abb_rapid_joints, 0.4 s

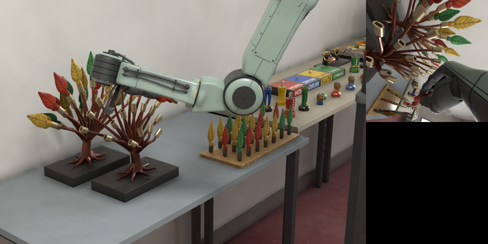R joints -27 18 88 -74 -112 8, 531 -5 291, -46 -76 -46, 86 -52 1, 0, tips 19 45 148, 31 63 150, 7 64 150, -13 51 68. Torso joints 751. Camera -335 1429 780, 45 -83 -33, -88 -47 -1
MoveAbsJ [-26.9,18.1,88.5,-73.5,-111.9,7.8], vmax, fine, tool0;
g_MoveTo 0.0;
Set_thumb [19.4,45.2,148.4];
Set_index [31.0,62.7,150.2];
Set_middle [7.5,64.3,149.9];
Set_ring [-13.2,51.4,67.8];
Set_torso [751.1];

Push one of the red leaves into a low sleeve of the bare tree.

MoveAbsJ [-36.4,20.9,82.7,-70.4,-107.8,13.6], vmax, fine, tool0;
Set_thumb [20.3,54.4,145.3];
Set_index [29.3,58.0,148.2];
Set_middle [8.0,60.2,147.5];
